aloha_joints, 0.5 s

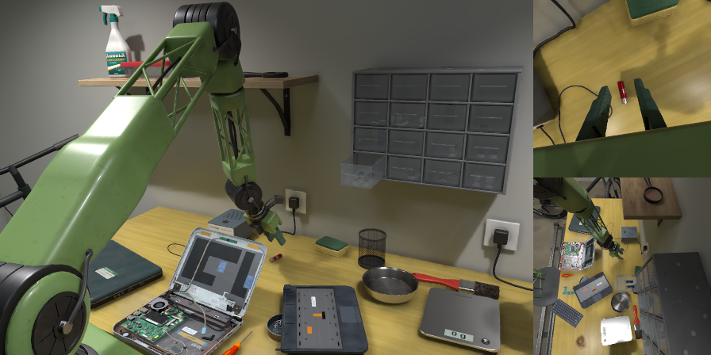R joints -18 56 110 46 -21 158, 907 205 69, 53 -11 -84, -15 -99 3, 38. Torso joints 733. Base. Camera -112 -528 667, 76 58 -29, 59 -81 -4
[-0.310, 0.980, 1.916, 0.807, -0.371, 2.755, 0.37, 0.733, 0.000, 0.000, 0.000]

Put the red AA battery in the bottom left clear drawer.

[-0.316, 1.006, 1.916, 0.682, -0.404, 2.890, 0.37, 0.733, 0.000, 0.000, 0.000]
